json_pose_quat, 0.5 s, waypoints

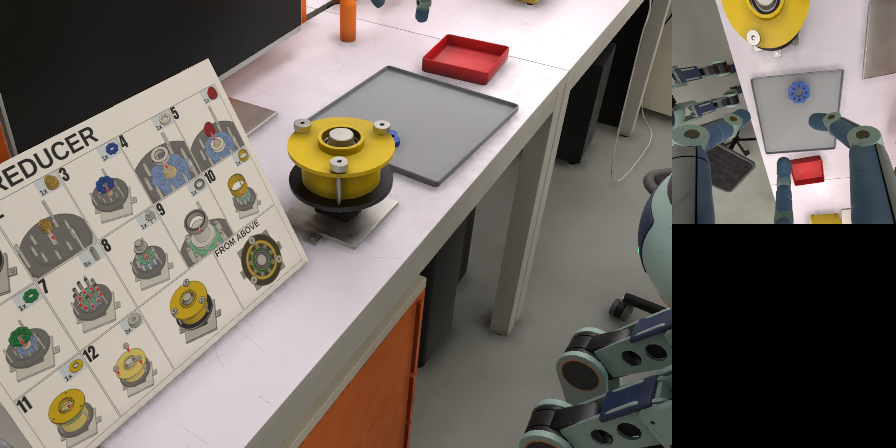R 458 -8 271, 0 -1 -100, 78 -63 1, 72, tips 0 -51 147, 35 20 147, -35 20 147. Base. Camera -3 918 657, 42 -67 -61, -85 -53 0
{"arm": {"position": [0.458, -0.008, 0.271], "rotation": [0.005, 0.902, 0.432, -0.001], "gripper": 0.072, "thumb": [0.000, -0.051, 0.147], "index": [0.035, 0.020, 0.147], "middle": [-0.035, 0.020, 0.147]}, "base": [0.000, 0.000, 0.000]}

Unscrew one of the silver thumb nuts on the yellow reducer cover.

{"arm": {"position": [0.498, 0.099, 0.244], "rotation": [0.003, 0.996, -0.093, 0.001], "gripper": 0.038, "thumb": [0.000, -0.028, 0.147], "index": [0.021, 0.012, 0.147], "middle": [-0.021, 0.012, 0.147]}}
